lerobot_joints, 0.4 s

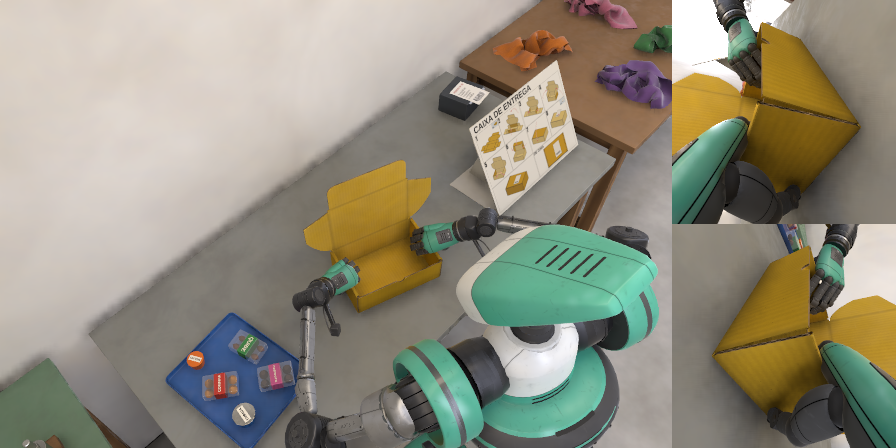R joints 45 52 -55 108 71 -34 -55, 527 -92 27, 54 11 -83, 7 98 18, 9, tips 16 33 124, 20 56 124, 5 58 124, -13 59 122, -27 61 110. L joints 29 47 -29 101 87 -49 -84, 541 154 28, 54 -17 -82, 2 98 -19, 13, tips 16 -31 123, 20 -58 123, 4 -61 123, -13 -64 122, -27 -68 109. Torso joints 231. Base. Camera -263 486 1378, 58 -23 -78, -46 -89 -7
{"right_j1.pos": 44.9, "right_j2.pos": 52.3, "right_j3.pos": -55.4, "right_j4.pos": 108.2, "right_j5.pos": 71.2, "right_j6.pos": -33.8, "right_j7.pos": -54.6, "right_grip.pos": 10, "right_thumb_x.pos": 15.8, "right_thumb_y.pos": 32.8, "right_thumb_z.pos": 124.2, "right_index_x.pos": 19.8, "right_index_y.pos": 56.2, "right_index_z.pos": 123.9, "right_middle_x.pos": 4.9, "right_middle_y.pos": 58.2, "right_middle_z.pos": 124.3, "right_ring_x.pos": -13.1, "right_ring_y.pos": 59.4, "right_ring_z.pos": 122.2, "right_little_x.pos": -27.2, "right_little_y.pos": 61.4, "right_little_z.pos": 110.2, "left_j1.pos": 28.9, "left_j2.pos": 47.0, "left_j3.pos": -29.0, "left_j4.pos": 101.0, "left_j5.pos": 86.8, "left_j6.pos": -49.1, "left_j7.pos": -83.5, "left_grip.pos": 14, "left_thumb_x.pos": 15.7, "left_thumb_y.pos": -31.0, "left_thumb_z.pos": 122.6, "left_index_x.pos": 19.7, "left_index_y.pos": -57.8, "left_index_z.pos": 123.1, "left_middle_x.pos": 4.1, "left_middle_y.pos": -61.1, "left_middle_z.pos": 123.4, "left_ring_x.pos": -13.3, "left_ring_y.pos": -64.1, "left_ring_z.pos": 121.6, "left_little_x.pos": -27.1, "left_little_y.pos": -68.2, "left_little_z.pos": 109.4, "t1.pos": 231.0, "forward.pos": 0.0, "left.pos": 0.0, "turn_left.pos": 0.0}

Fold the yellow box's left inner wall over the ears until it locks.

{"right_j1.pos": 46.7, "right_j2.pos": 54.1, "right_j3.pos": -53.5, "right_j4.pos": 110.6, "right_j5.pos": 75.3, "right_j6.pos": -36.7, "right_j7.pos": -53.9, "right_grip.pos": 19, "right_thumb_x.pos": 15.8, "right_thumb_y.pos": 28.4, "right_thumb_z.pos": 123.9, "right_index_x.pos": 19.8, "right_index_y.pos": 62.9, "right_index_z.pos": 124.4, "right_middle_x.pos": 4.5, "right_middle_y.pos": 64.5, "right_middle_z.pos": 125.3, "right_ring_x.pos": -13.1, "right_ring_y.pos": 66.1, "right_ring_z.pos": 121.9, "right_little_x.pos": -28.1, "right_little_y.pos": 69.7, "right_little_z.pos": 108.7, "left_j1.pos": 31.4, "left_j2.pos": 48.7, "left_j3.pos": -27.7, "left_j4.pos": 103.4, "left_j5.pos": 88.9, "left_j6.pos": -53.4, "left_j7.pos": -79.9, "left_grip.pos": 31, "left_thumb_x.pos": 15.1, "left_thumb_y.pos": -22.5, "left_thumb_z.pos": 124.5, "left_index_x.pos": 20.6, "left_index_y.pos": -70.8, "left_index_z.pos": 125.1, "left_middle_x.pos": 4.1, "left_middle_y.pos": -71.1, "left_middle_z.pos": 125.3, "left_ring_x.pos": -12.3, "left_ring_y.pos": -71.6, "left_ring_z.pos": 121.7, "left_little_x.pos": -27.0, "left_little_y.pos": -73.8, "left_little_z.pos": 109.4, "t1.pos": 231.4, "forward.pos": 0.0, "left.pos": -0.1, "turn_left.pos": 0.0}
